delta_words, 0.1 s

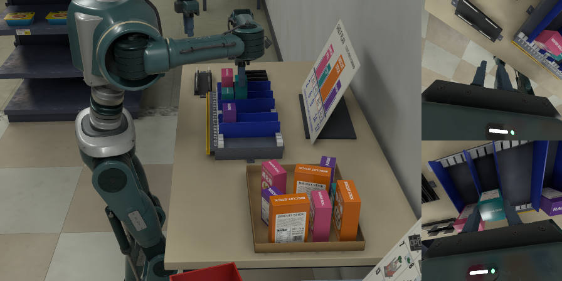R 83 787 1719, -1 100 0, 0 0 -100, 49. L -96 695 1937, 0 100 0, 37 0 -93, 24. Base. Camera 1797, -1 51 86, 100 3 0

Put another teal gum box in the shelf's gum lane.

R down 23 tipaway 0 close 4 L tipaway 0 B500500500
